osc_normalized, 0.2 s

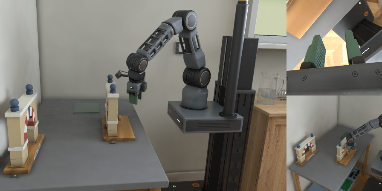R 411 153 170, -5 -31 -95, -51 -81 29, 38. Base. Camera 604 1374 510, -18 -95 -25, -98 17 5

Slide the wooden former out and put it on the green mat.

[0.015, -0.055, -0.119, -0.140, -0.063, 0.294, 0.19, 0.000, 0.000, 0.000]
